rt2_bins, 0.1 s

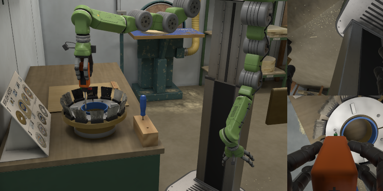R 708 -254 1150, 3 1 -100, -75 -66 -3, 35, tips 18 -25 146, 18 26 146, -18 25 145, -18 -25 146. L 87 214 644, -53 0 -85, 37 -90 -23, 126, tips 18 74 147, 18 -74 147, -18 -74 147, -18 74 147. Base. Camera 1439 841 1577, -66 -65 -37, -71 70 2

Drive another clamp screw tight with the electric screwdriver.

0 129 128 128 128 128 128 215 128 128 128 128 128 128 128 128 128 128 128 128 128 128 128 128 128 128 0 128 128 128 128 128 128 128 128 128 128 128 128 128 128 128
